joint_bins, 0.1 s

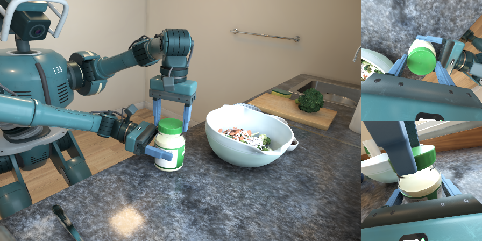R joints 103 2 -115 91 9 -57 -68, 594 138 58, 90 42 -15, 42 -91 1, 83. L joints 115 13 -101 47 111 -102 144, 584 134 131, 1 0 -100, -94 -35 -1, 70. Torso joints 277. Camera 964 -315 410, -56 72 -41, 77 64 8

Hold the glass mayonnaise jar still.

128 128 128 128 128 128 128 170 127 129 131 129 125 127 105 139 128
